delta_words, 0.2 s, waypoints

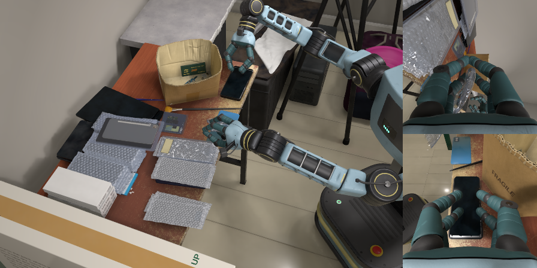R 72 1068 1211, -28 63 -72, -93 0 35, 23, tips 18 -20 131, 19 19 131, -19 20 131, -19 -20 131. L -23 1024 892, -76 28 59, -15 -96 25, 0, tips 19 4 132, 19 -7 133, -19 -7 133, -19 10 133. Camera 1127, -4 76 65, 100 5 0

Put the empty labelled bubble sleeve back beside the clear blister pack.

R right 10 up 29 near 13 tipnear 1 ccw 1 tipleft 5 open 32t500484500i500517500m500515500r500484500 L right 0t500486493i500522488m500522488r500479490
